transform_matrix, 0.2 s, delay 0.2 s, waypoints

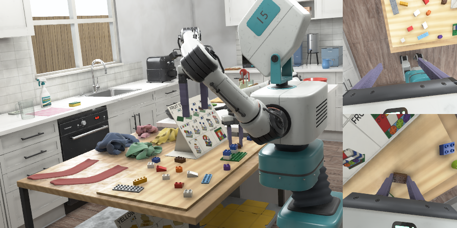R 481 -499 31, 0 0 -100, -73 -68 0, 46. L 326 181 371, 0 0 -100, 0 -100 0, 128. Base. Camera -375 1425 657, 53 -82 -20, -85 -53 -8
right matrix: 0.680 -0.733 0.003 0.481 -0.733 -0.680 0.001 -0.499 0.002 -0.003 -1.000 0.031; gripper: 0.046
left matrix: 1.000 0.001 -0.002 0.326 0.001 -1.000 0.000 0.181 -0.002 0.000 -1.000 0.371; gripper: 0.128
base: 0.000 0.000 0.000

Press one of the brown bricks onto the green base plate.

right matrix: 0.680 -0.733 -0.004 0.481 -0.733 -0.680 -0.003 -0.499 0.000 0.005 -1.000 0.043; gripper: 0.035
left matrix: 1.000 0.001 -0.002 0.326 0.001 -1.000 0.000 0.181 -0.002 0.000 -1.000 0.372
